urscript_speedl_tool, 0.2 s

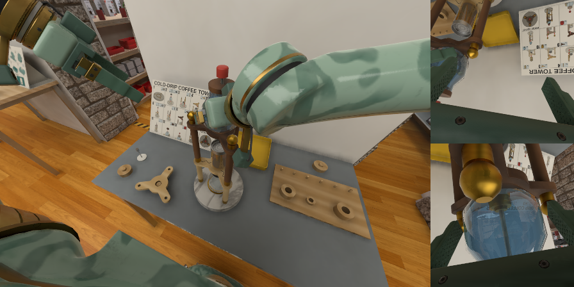R 16 208 296, -23 64 73, -95 0 -30, 110. L -187 132 302, 50 79 36, -59 0 81, 110. Base. Head 22 46. Camera 1349, 0 72 69, 100 0 0

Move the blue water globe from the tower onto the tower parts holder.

speedl(in_tool([0.002, -0.001, 0.027, 0.00, 0.00, 0.00]), a=5) # right
rq_move(0) # right
speedl(in_tool([0.000, 0.000, 0.000, 0.00, 0.00, 0.00]), a=5) # left
rq_move(0) # left
set_base([0.000, 0.000, 0.00])
set_head([0.00, 0.00])
